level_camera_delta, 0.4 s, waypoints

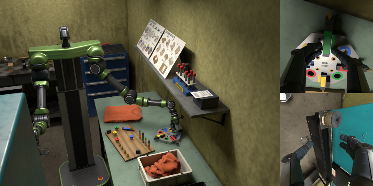R -635 1157 1208, 17 74 -65, 20 -67 -71, 70, tips 0 -44 146, 12 43 147, -12 43 147. L 281 1338 1895, 4 100 7, 41 5 -91, 23, tips 0 20 144, 12 -19 147, -12 -19 147. Base. Camera 1386, -1 46 89, 100 1 0

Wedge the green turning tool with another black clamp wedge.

R500500500500500500501t500498500i500501500m500501500 L492466492499499501501t500501500i500499499m500499500 B500500500
